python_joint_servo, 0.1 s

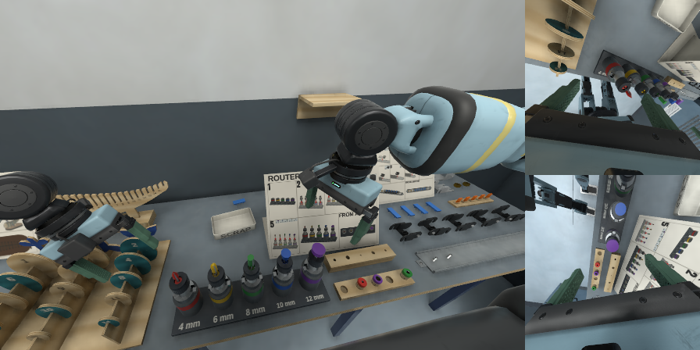R joints 122 53 -96 126 109 -91 138, 334 -212 300, 0 1 -100, 91 42 0, 110. L joints 78 65 -63 118 107 -85 65, 361 239 229, -10 -43 -90, 26 -88 39, 110. Torso joints 513. Base. Head -10 36. Camera 105 -16 604, 80 -15 -58, -18 -98 0
right.servo_j([2.122, 0.917, -1.677, 2.201, 1.896, -1.596, 2.410])
right.gripper.move(0.110)
left.servo_j([1.359, 1.132, -1.098, 2.058, 1.862, -1.484, 1.141])
left.gripper.move(0.110)
torso.move(0.513)
base.move(0.000, 0.000, 0.000)
head.move(-0.179, 0.620)

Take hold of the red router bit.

right.servo_j([2.117, 0.917, -1.680, 2.200, 1.894, -1.594, 2.409])
left.servo_j([1.489, 1.044, -1.227, 2.082, 1.843, -1.483, 1.197])
torso.move(0.514)
